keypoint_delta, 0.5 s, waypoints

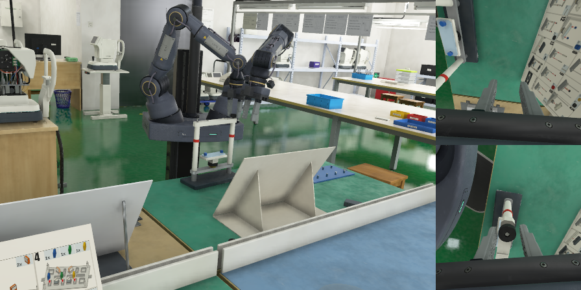R 97 342 1789, 0 100 0, 82 0 -58, 36. L 143 306 1571, -16 98 -14, 65 0 -76, 36. Base. Camera 1389, 2 26 96, 100 -7 0

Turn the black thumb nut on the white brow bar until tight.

R499501500492499453508499547 L500500500500500499500500500 B500500500
